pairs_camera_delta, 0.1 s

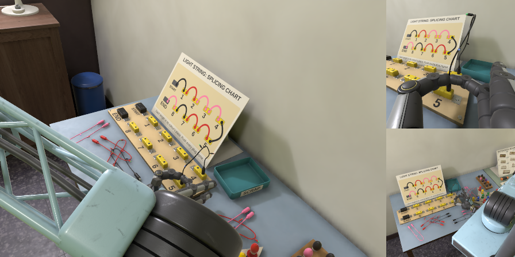R -33 154 907, 53 -46 71, 84 40 -37, 0, tips 0 -12 159, 30 102 174, 0 6 160, -30 95 176. Base. Camera 751, 9 -79 -61

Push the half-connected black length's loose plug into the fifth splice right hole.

position x=-1 y=+6 z=+5 rotation rx=-0.3 ry=-0.1 rz=+0.1 thumb thumb_x=+0 thumb_y=+18 thumb_z=-12 index index_x=+0 index_y=+5 index_z=-4 middle middle_x=+0 middle_y=-27 middle_z=-20 ring ring_x=+0 ring_y=+0 ring_z=+0
